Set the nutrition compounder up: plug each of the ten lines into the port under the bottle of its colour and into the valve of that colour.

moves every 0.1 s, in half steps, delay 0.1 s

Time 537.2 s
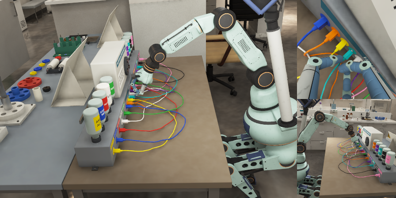C528 R469672602449586506472477593018t500481643i490494627m483511647e581587608

R504498501550406491500
R502498501550408491500t500501500m500500499
R500500500546416492500
R498500499538432494500t500499500
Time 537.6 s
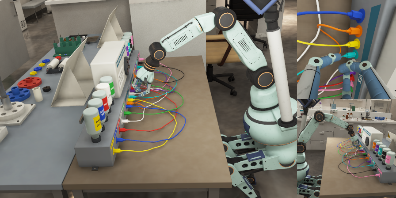C528 R470672602452588504422455543020t500477647i490494627m482511647e581587608

R499500502524460495500t500499500
hold
R500500500
hold
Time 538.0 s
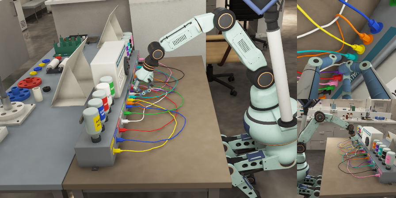C528 R470671602453588504412453507020t500477646i490494627m482511646e581587608

Rt500508502i509505496m502498491
R498500499t500520501i526515482m502498467
R498502499498498499500i525514483m500500465
R498504496t500513499m497502475
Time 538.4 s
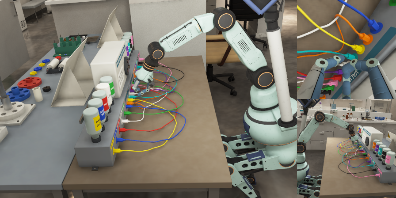C528 R470672602453588504412453507003t500490648i504502615m487507625e581587608

R497506498t500504500m497502493
R497506498t500504499i503502499m498501497
R498506499
Rt500502499
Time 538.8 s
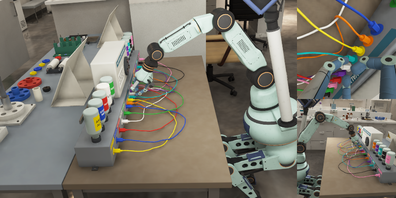C528 R470673601454589503412454507010t500499647i516509608m484509609e580588608

R498502499
R496502499
R493500502
R493498502
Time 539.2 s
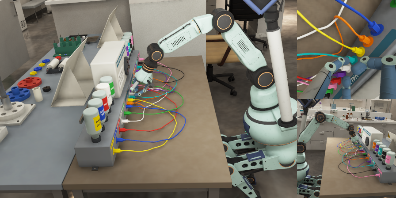C528 R469673601454589503412454507010t500500646i517510608m483510608e579588608

R492498501
R490498503
R489498504
R486494502t500504498
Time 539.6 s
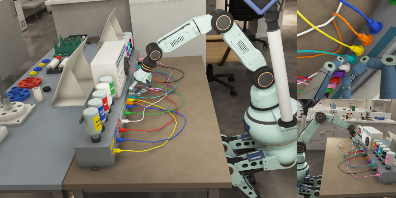C528 R468673602454589503412454507012t500497648i517510608m483510608e578589608

R483492499
R483494499500500503500
R484498501
R484502501t500510496
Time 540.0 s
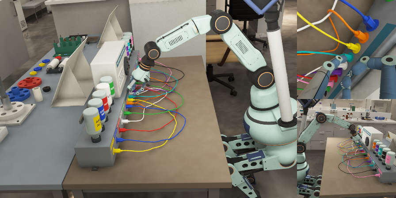C528 R466671602454589504412454507014t500493650i517510608m483510608e577590608

R484502501t500511495
R483502499t500515493
R482502501t500513494
R482502501t500518491
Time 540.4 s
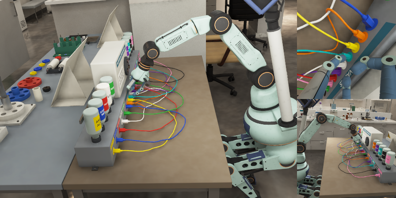C528 R465671602455589504411455507016t500490652i517510608m483510608e576591608

R482504501t500521489
R483502499t500523488
R482502501t500524487
Rt500525486
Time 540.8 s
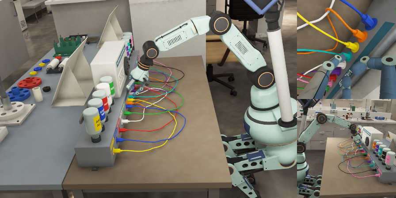C528 R465670602455589504411455507017t500489652i517510608m483510608e575591608

R480502500t500527485
R479504501
R482506501t500529483
R503512500
R522514497t500530482
R520498497t500527481
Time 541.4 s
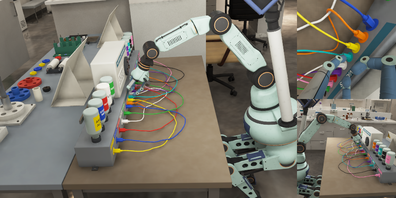C528 R466672602455589503411455507013t500494650i517510608m483510608e576590608

R511482499t500512490
R506486499t500492506
R503494500t500484511
Rt500487510
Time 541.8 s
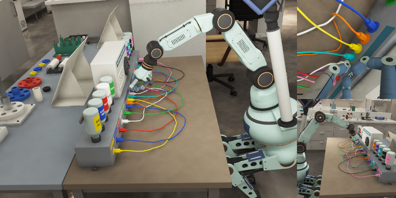C528 R469670602453588504412453507020t500516635i517510608m483510608e580588608

Rt500490506
Rt500501498i491495503m509495503
Rt500492501
Rt500482504i491495503m509495503
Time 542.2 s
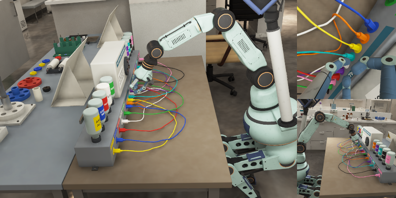C528 R469670602453588504412453507009t500503645i515509609m485509609e580588608

Rt500483504i490494502m510494502
Rt500483502i490494501m510495502
Rt500491500i490495501m509496503
Rt500497498i489496501m507498504
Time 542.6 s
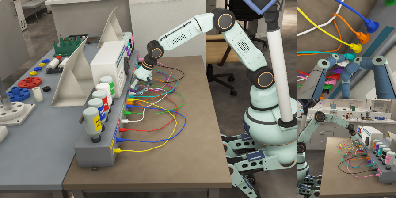C528 R469670602453588504412453507005t500485648i508502616m492502617e580588608

Rt500502497i488496501m506500505
Rt500504497i488497501m505501505
Rt500504496i488496500m504502506
Rt500504496i489496500m503503506
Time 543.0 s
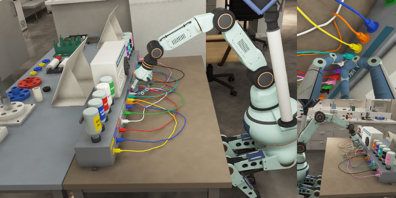C528 R469670602453588504412453507004t500483645i504500627m492500627e580588608

Rt500503497i489496499m502504506
Ri488495496m501504506
R500498500m500503506
R506486499499500502500m498502506
